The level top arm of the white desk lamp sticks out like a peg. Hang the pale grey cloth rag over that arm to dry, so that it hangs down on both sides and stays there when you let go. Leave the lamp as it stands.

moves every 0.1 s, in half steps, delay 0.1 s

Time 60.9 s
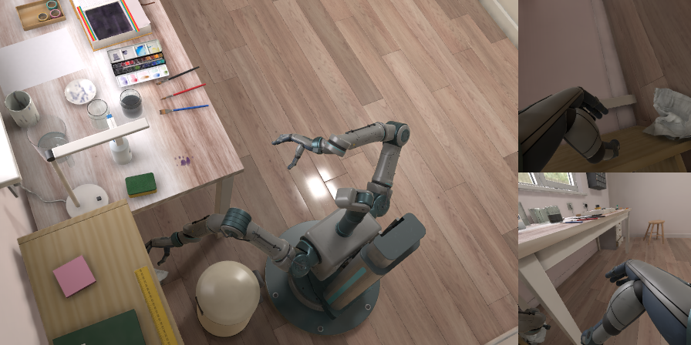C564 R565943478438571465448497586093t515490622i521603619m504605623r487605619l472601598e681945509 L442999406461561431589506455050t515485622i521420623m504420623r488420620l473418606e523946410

L499514496
L498532494
L498550494
L498560492
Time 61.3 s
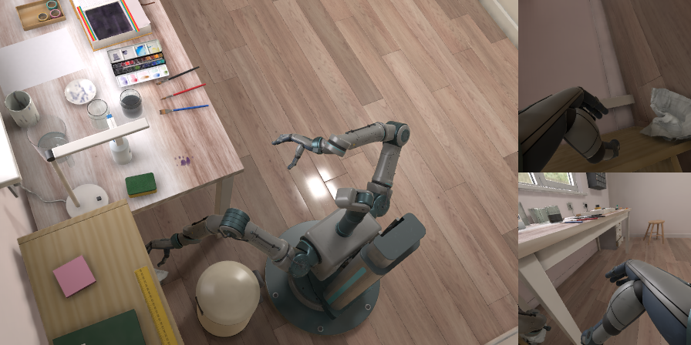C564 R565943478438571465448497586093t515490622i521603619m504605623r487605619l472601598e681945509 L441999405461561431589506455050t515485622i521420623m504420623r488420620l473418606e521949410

L496564493
L498564492
L498564492
L497564490
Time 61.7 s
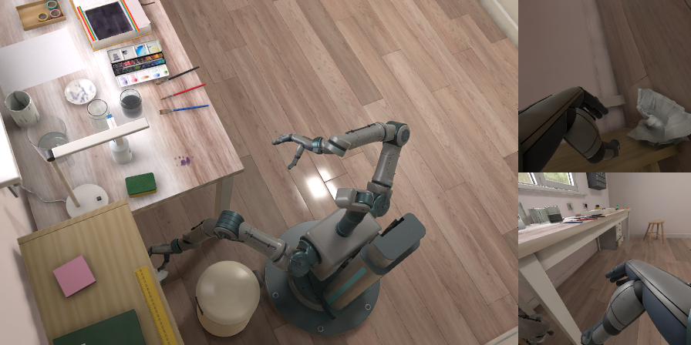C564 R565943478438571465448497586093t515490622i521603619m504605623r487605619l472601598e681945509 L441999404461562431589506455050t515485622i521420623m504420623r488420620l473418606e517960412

L498562492500500500500
L498560492
L498550494
L499538496
